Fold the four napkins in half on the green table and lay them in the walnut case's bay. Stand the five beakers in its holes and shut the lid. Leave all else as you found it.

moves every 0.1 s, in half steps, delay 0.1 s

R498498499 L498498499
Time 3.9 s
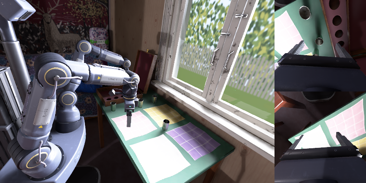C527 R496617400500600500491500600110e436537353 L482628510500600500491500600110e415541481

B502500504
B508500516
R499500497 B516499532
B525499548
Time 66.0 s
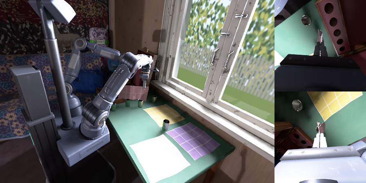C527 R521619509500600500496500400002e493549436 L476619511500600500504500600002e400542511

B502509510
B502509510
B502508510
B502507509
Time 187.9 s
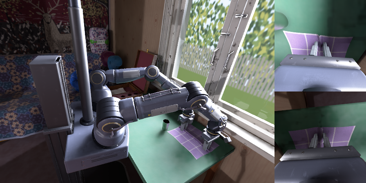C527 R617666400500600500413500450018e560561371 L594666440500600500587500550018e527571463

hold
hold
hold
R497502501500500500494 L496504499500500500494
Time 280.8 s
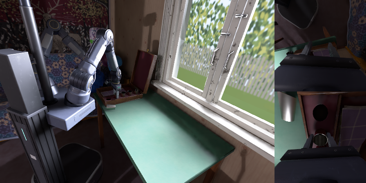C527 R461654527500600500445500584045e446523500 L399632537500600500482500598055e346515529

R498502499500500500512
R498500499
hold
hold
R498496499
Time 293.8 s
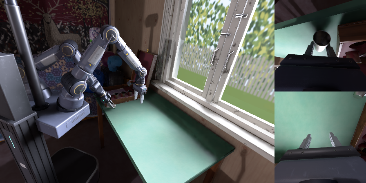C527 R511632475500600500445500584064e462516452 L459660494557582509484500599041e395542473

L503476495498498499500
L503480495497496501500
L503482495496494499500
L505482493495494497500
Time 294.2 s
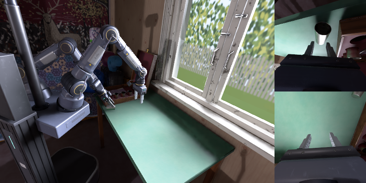C527 R511632475500600500445500584064e462516452 L461655493557582509482502598037e393538474

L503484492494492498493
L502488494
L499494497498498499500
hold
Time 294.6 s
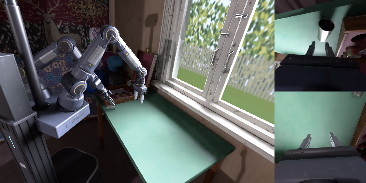C527 R511632475500600500445500584064e462516452 L461653492557582509478505597034e391536475

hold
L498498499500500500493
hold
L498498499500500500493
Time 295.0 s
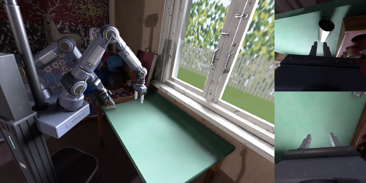C527 R511632475500600500445500584064e462516452 L462653492557581508478505598020e391536475

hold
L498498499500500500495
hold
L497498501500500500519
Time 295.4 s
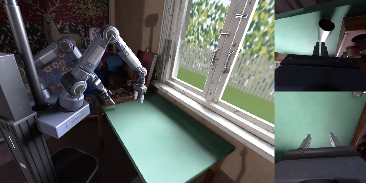C527 R511632475500600500445500584064e462516452 L462653492557582508478505598006e391536475

L496498499
L493500500503502499531
L490500500503504499500
L487502501504506501537
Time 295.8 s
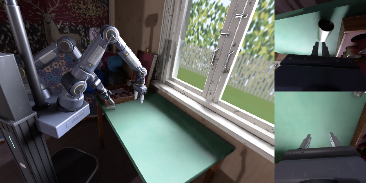C527 R511632475500600500445500584064e462516452 L461653492557582508480504598026e391536475

L486502503504506501500
L484502501504506501514
L484504501504506501500
L489504502
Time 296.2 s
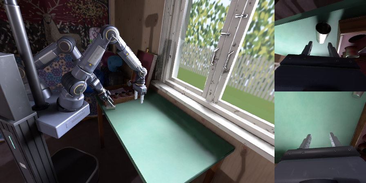C527 R511632475500600500445500584064e462516452 L458654493557582508483501599054e391536474

L493506500502502501500
L498508499
L501512498
L501514498
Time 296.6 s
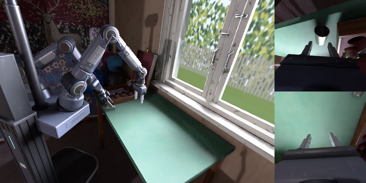C527 R511632475500600500445500584064e462516452 L458655493557582509485500599054e392537473

L500516500
L500518500
L500520500
L500520500
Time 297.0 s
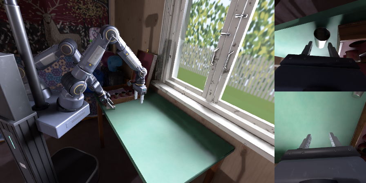C527 R511632475500600500445500584064e462516452 L458659493557582509485500599054e394540473

L500516500
L500514500
L500510500
L500506500
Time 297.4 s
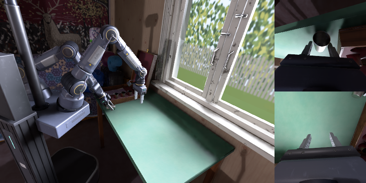C527 R511632475500600500445500584064e462516452 L459663493557582509485500599054e396544472

L498502499
hold
hold
L498500499500500500491
hold
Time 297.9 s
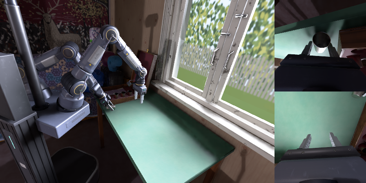C527 R511632475500600500445500584064e462516452 L459664493557582509485500599054e396545472

hold
hold
hold
hold
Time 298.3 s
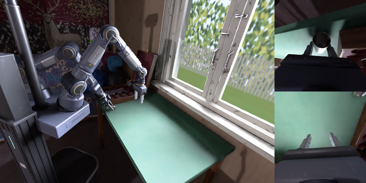C527 R511632475500600500445500584064e462516452 L459664493557582508485500599045e396545472

L498498499500500500460
L498498499500500500460
L498498499500500500490
L498498499501500498490
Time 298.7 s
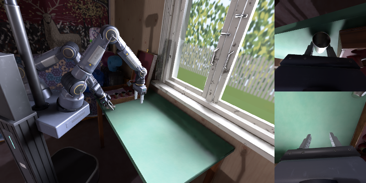C527 R511632475500600500445500584064e462516452 L459664493556582509485500599041e396545472

L498498499501500498490
L497498498500500500500
hold
hold
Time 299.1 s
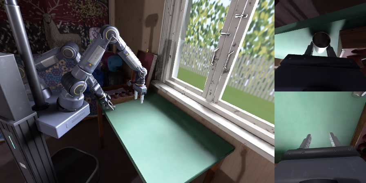C527 R511632475500600500445500584064e462516452 L459664493557582509485500599041e396545472

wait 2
L498496499
L498492499
L501488498
L501486498
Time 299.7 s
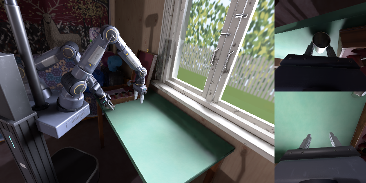C527 R511632475500600500445500584064e462516452 L459663493557582509485500599041e396544472

L504484498
L504482498
L504480498
L502482497
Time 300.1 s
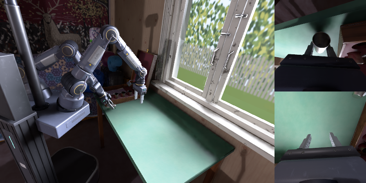C527 R511632475500600500445500584064e462516452 L460660493557582509485500599041e395542473

L502482497
L502484497
L501488498
L501492498
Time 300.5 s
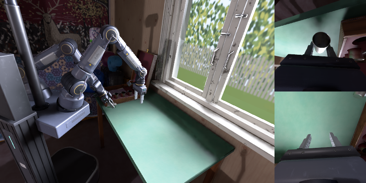C527 R511632475500600500445500584064e462516452 L461657492557582509485500599041e394540474

hold
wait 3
L498496499
L499494497498498499500
L501492496497496498500
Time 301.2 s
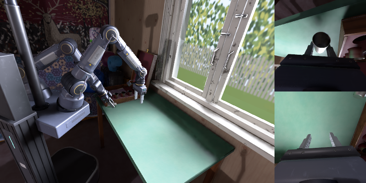C527 R511632475500600500445500584064e462516452 L462656492557582509484500599041e393539474

L501492496494492498500
L502492494492492497500
L503490495492492497500
L505488493492490497500
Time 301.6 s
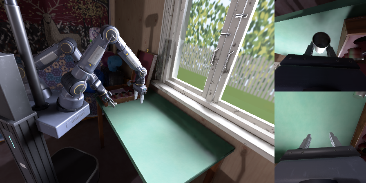C527 R511632475500600500445500584064e462516452 L462655491558581508479506598041e393539475

L505486493491488496500
L504488491489488498500
L506488492488486497500
L507486493486486495500
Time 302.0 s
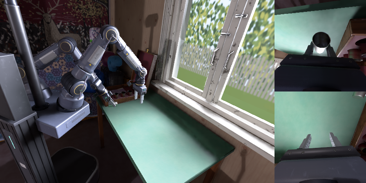C527 R511632475500600500445500584064e462516452 L464653490558581507472512595041e392538476

L506484492486484495500
L506484492485484497500
L507486490483482496500
L507486490482482495500
